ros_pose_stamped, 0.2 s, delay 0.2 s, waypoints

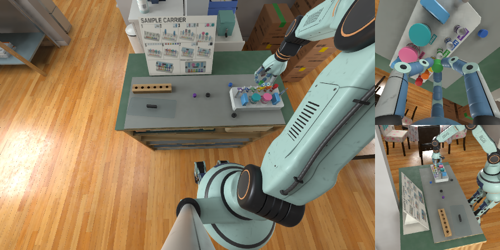R 462 -204 960, -1 -1 -100, 99 10 -1, 18, tips 0 -17 146, 14 8 146, -15 9 146. Base. Camera 29 208 1493, 36 -2 -93, -4 -100 0
pose: {position: {x: 0.4621, y: -0.2038, z: 0.9604}, orientation: {x: -0.670, y: -0.742, z: 0.006, w: 0.003}}
gripper: {position: 0.0176}
thumb: {thumb_x: 0.0000, thumb_y: -0.0167, thumb_z: 0.1464}
index: {index_x: 0.0142, index_y: 0.0080, index_z: 0.1463}
middle: {middle_x: -0.0150, middle_y: 0.0088, middle_z: 0.1463}
base: {forward: 0.0000, left: 0.0000, turn_left: 0.000}

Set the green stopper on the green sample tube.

pose: {position: {x: 0.4693, y: -0.2021, z: 0.9554}, orientation: {x: -0.670, y: -0.743, z: 0.002, w: 0.000}}
gripper: {position: 0.0028}
thumb: {thumb_x: 0.0000, thumb_y: -0.0102, thumb_z: 0.1435}
index: {index_x: 0.0058, index_y: 0.0036, index_z: 0.1418}
middle: {middle_x: -0.0067, middle_y: 0.0042, middle_z: 0.1422}
base: {forward: 0.0000, left: 0.0002, turn_left: 0.000}
